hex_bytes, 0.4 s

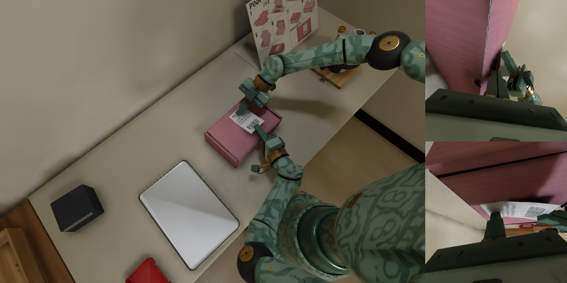R 82 731 428, -55 74 -40, 69 13 -71, 0. L 145 732 357, -39 22 90, -16 -97 17, 0. Base. Camera 827, -3 92 39, 100 3 0

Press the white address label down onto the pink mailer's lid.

80980480C800800800FF07C482876A800800800E85800800800
